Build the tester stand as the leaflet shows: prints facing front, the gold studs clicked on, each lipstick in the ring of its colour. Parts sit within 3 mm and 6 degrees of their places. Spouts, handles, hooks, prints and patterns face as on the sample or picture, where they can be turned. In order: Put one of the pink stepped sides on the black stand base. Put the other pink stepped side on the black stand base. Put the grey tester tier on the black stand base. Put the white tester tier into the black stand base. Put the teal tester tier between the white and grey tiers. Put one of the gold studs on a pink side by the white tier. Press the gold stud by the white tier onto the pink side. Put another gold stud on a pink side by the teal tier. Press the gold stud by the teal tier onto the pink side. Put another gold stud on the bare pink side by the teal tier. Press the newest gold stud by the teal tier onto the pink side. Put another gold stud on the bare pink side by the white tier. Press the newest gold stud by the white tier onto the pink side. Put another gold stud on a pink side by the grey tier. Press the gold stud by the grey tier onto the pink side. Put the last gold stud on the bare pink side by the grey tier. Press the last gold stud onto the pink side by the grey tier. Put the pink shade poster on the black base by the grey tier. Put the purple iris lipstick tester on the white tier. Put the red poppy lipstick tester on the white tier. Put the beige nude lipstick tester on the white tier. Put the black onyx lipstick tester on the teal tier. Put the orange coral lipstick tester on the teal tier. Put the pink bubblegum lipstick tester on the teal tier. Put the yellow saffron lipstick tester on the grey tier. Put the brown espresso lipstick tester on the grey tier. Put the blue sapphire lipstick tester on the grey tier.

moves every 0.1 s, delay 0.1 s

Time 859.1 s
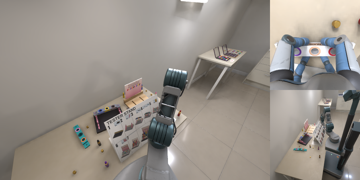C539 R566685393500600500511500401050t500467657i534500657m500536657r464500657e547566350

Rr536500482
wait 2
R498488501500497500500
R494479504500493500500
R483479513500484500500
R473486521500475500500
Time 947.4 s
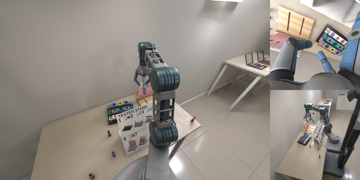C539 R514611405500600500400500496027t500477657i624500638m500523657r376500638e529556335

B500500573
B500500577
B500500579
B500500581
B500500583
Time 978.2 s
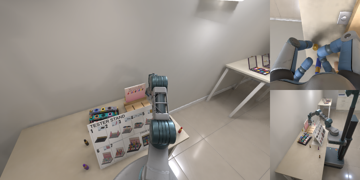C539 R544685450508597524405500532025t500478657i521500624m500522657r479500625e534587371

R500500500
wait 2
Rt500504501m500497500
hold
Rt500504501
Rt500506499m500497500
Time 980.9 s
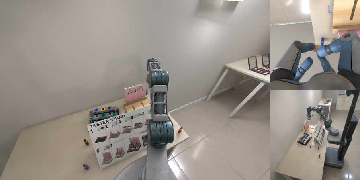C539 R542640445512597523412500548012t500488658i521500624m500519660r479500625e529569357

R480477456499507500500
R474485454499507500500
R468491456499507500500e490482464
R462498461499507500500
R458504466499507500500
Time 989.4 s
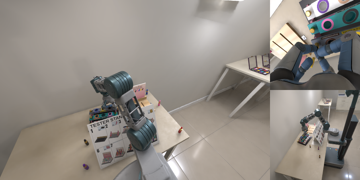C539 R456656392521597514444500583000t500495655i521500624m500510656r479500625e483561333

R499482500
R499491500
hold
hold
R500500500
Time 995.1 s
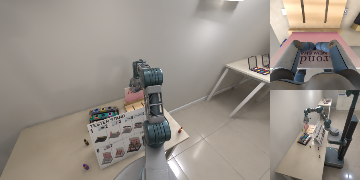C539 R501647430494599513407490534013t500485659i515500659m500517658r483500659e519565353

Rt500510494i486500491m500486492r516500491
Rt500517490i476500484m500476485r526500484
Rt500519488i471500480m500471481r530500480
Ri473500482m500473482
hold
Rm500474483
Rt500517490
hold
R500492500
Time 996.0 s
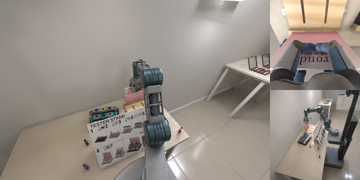C539 R501647430494599512407490534008t500488656i512500656m500515656r486500657e519565353

R500482500
R500474500
R500471500
R492474497
R480479491499501500500
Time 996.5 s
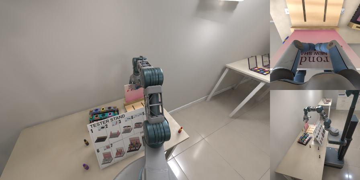C539 R501638430494599513407490534008t500488656i512500656m500515656r486500657e519564351

R465487485498503499500
R455494481498504499500
R451498479498504499500
R450498478498504500500
R450498478498505500500
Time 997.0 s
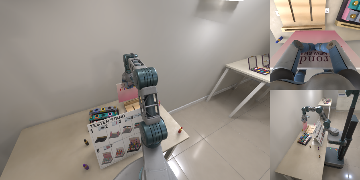C539 R483631422495599510408492539007t500488656i512500656m500514656r486500657e510562347

R450499478498505499500
R449499478498504499500
R449499478498504499500
R450498478498504499500
R450498479498504500500
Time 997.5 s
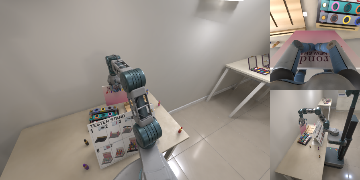C539 R457631411497600507412494547007t500488656i512500656m500514656r486500657e495563344

R451499479498504500500
R453499480498504499500
R463503484499503499500
R477510489499502500500
R491512496
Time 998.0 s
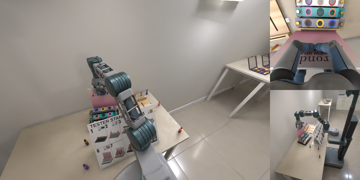C539 R433631400499600504415497553007t500488656i512500656m500514656r486500657e479567342

R498511500m499474483r529500481
R499507500
Rm499474483
Rm499474483
Rm499474483
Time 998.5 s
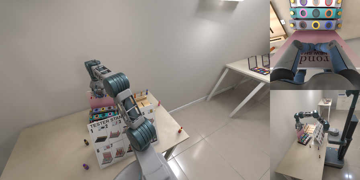C539 R430635399499600504416497554007t500488656i512500656m500514656r486500657e478568342

Rm499474483
R500500500501501500500m499474483
R499501499502501499500m499474483
R497501498503500498500m499474483
R496502498504500498500m499474483
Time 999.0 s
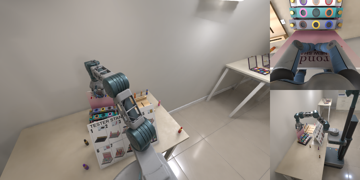C539 R429636399500600506416497554007t500488656i512500656m500514656r486500657e477568341

R497503499504501498500m498474483
R499504499m498474483
R499504499m498474483
R500504499501500500500m498474483
R499503499m498474483
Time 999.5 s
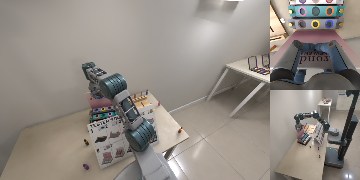C539 R428638398502600510416496555007t500488656i512500656m500514656r486500657e475567339

R498502499m498474483
R497501500m498474483
R498501500i474500483m498474483e502503503
Rm498474483e504503503
R501500500500500501500m498474483
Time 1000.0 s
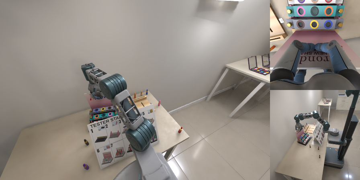C539 R428639398502599510416496555007t500488656i512500656m500514656r486500657e475568339

R501500500m498474483
R501501500499500501500t499516491m498474483
R502501501499500502500m498474483
R503501501m498474483
Rm498474483
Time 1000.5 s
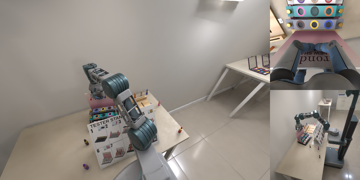C539 R428639398500600509416494555007t500488656i512500656m500514656r486500657e478568340

R502502500500500501500m498474482r529500480
R503504500m498474483
R503502501500500501500m498474483
R500500500m498474483
Rm498474483
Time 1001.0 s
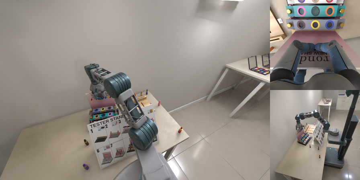C539 R429640398498600509416493554007t500488656i512500657m500514656r486500657e479567340

Rm498474483
R500500500m498474483
R500506500m498474483
R500513500t499516490m498474483
R500517500m498474483
R500515500m498474483
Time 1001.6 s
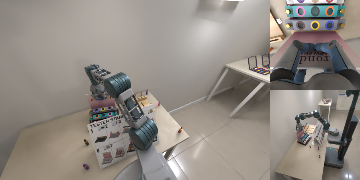C539 R429644398498600509416494555007t500488656i512500656m500514656r486500657e479568341

R501511500t499516491m498474483
R501507500t499516491m498474483
R500504501t499516491m498474483
Rt499516491m498474483
Rt499516491m498474483
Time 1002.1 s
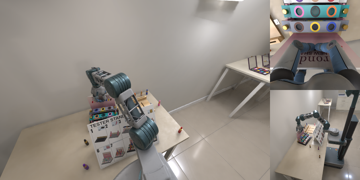C539 R429647399498600510416493555007t500488656i512500656m500514656r486500657e479568342

Rt499516491m498474483
Rt499516491m497474483
Rt500511495i482500490m498482490r520500489
Rt500503499i496500498m500496498r505500498
R500502500t500498500i502500500m500502500r498500500
R500502500t500497500i504500500m500503500r497500500
R500498500t500493500i507500500m500506500r494500500
R500489500t500488500i512500500m500511500r490500499
R500477500t500488500i511500500m500511500r490500499
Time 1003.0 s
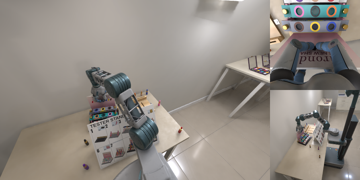C539 R429647398498600509416494555018t500482657i518500657m500519657r481500657e479568341

R500468499t500494501i506500501m500505501r495500500
R500466500t500499501m500500501
R500471500r501500501
R500480500i499500500
R500490500
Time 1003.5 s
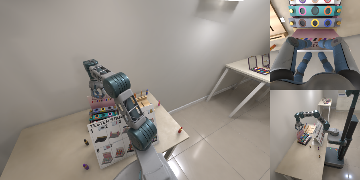C539 R429631398498600509416493555031t500475658i526500658m500525658r475500657e479566339

hold
hold
R498496491t500503500i497500500m500497500r503500500
R495493480499500500500t500503498i495500498m500496498r504500498
R491500465t500510496i486500494m500486494r514500494
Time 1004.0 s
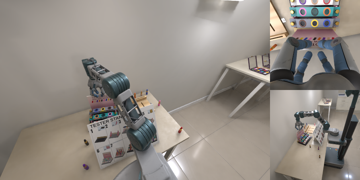C539 R428629396498600509416493555029t500476658i524500658m500524658r476500658e478566338

R489511454t500504499i495500498m500495498r505500498
R487517447499500499500t500509497i487500494m500486494r514500494
R486517445498500500500t500497502i505500503m500505503r496500503
R486517446498500500500t500503499i496500499m500496499r504500499
R487516447498500500500t500496503i507500504m500507504r493500504
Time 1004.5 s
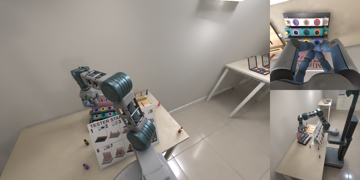C539 R422636371499600508417495555012t500483655i515500654m500514654r486500654e482560327

R486516446498500500500t500497502i505500503m500505503r495500503
R486517446498500500500r494500503
R487517446498500500500
R487517447498500499500
R488517446498500499500
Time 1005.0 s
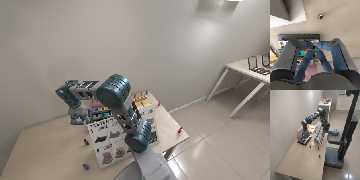C539 R414645340499600505417497555021t500480658i520500657m500520657r480500657e480557316

R490517446498500500500
R497516446
R504516446498500500500
R513516447498500500500
R520516449498500500500
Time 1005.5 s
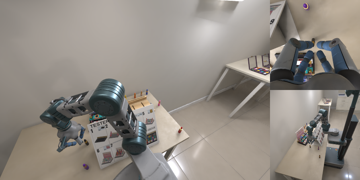C539 R413653315500600503417498555021t500480658i520500658m500520657r480500657e478556309

R525515451498500500500
R526514455498500499500
R521516467
R513517480
R506515491
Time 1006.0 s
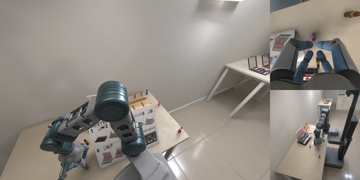C539 R425662293500600501417499556021t500479658i520500658m500520657r480500657e483554302

R502511497499500500500
R501506500
hold
hold
hold
R500509501
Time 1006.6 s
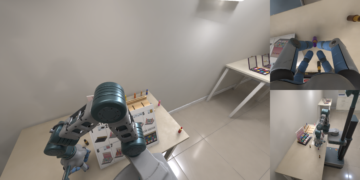C539 R426666291500600500417500556021t500479658i520500658m500520657r480500657e481554301

R500519501
R500524501
R500522500
R501517500
R501512500
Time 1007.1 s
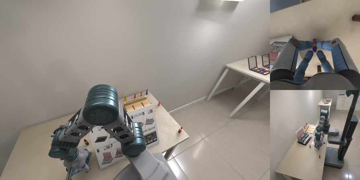C539 R426675292500600500417500556021t500479658i520500658m500520657r480500657e473557300

hold
hold
hold
R500500500
Rt500505500i495500500m500495500r505500500
hold
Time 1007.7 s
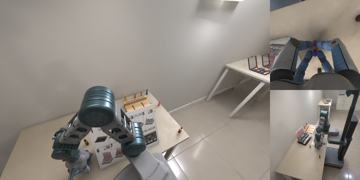C539 R426677292500600500417500556021t500480658i520500658m500520658r480500657e472557300

Rt500506500i495500500m500495500r505500500
Rt500506500i495500500m500495500r505500500
Rt500503498i496500498m500496498r504500498
Rt500507496i489500494m500489494r511500494
Rt500511493i483500490m500482489r517500490
